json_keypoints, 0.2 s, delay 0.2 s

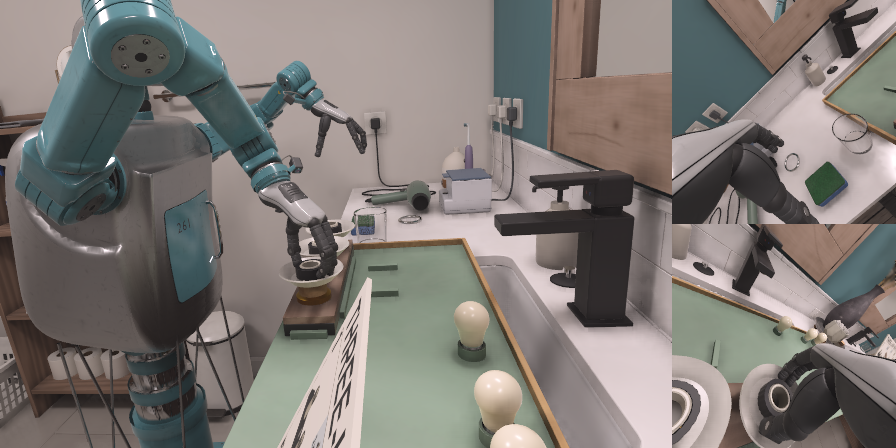R 424 -177 110, 0 0 -100, 74 -67 0, 56, tips 15 11 124, 24 82 125, 7 82 125. L 428 334 226, 0 0 -100, -100 0 0, 96, tips 15 12 123, 21 -106 124, 4 -106 125. Base. Camera 567 -836 368, -14 95 -28, 99 11 -9
{"right": {"points": [424.6, -177.0, 229.9, 395.9, -151.3, 110.0, 452.4, -202.4, 109.8], "thumb": [14.7, 10.9, 124.4], "index": [23.7, 82.2, 125.4], "middle": [6.7, 81.9, 125.4]}, "left": {"points": [428.2, 333.7, 346.1, 370.1, 333.5, 226.2, 486.1, 333.5, 226.1], "thumb": [15.2, 12.0, 123.1], "index": [21.2, -105.7, 124.2], "middle": [4.1, -106.2, 125.3]}, "base": [0.0, 0.0, 0.000]}

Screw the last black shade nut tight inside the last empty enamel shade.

{"right": {"points": [424.4, -176.2, 229.9, 385.4, -180.9, 110.2, 461.4, -171.8, 109.6], "thumb": [14.8, 10.7, 124.4], "index": [23.7, 82.5, 125.4], "middle": [6.6, 81.3, 125.4]}, "left": {"points": [428.1, 333.2, 346.6, 370.1, 333.2, 226.6, 486.1, 333.2, 226.6]}, "base": [0.0, -0.1, 0.000]}
